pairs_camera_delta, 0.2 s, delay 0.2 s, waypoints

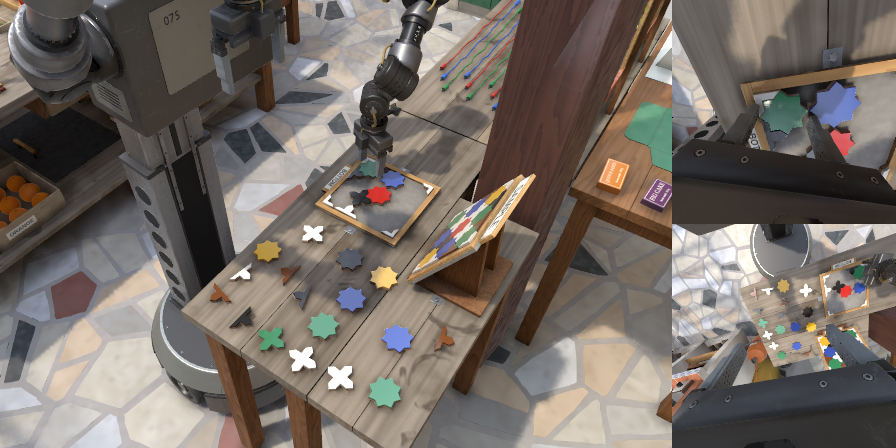R -137 -259 959, 0 66 75, 63 -58 51, 110. L 94 -161 1533, 0 66 75, 54 63 -56, 67. Base. Camera 1879, 0 -66 -75

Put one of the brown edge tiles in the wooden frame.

R: position x=+0 y=+0 z=+0 | L: position x=+10 y=-33 z=-37 rotation rx=+0.0 ry=+0.4 rz=-0.4 grip=+13
